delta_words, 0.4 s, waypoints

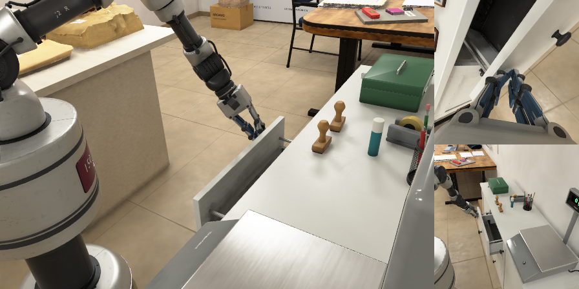R 88 582 960, 55 82 -18, -82 56 7, 17. Camera 1336, -4 54 84, 100 7 0

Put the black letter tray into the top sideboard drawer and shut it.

R right 73 down 11 near 50 tipaway 3 tipright 2 close 1
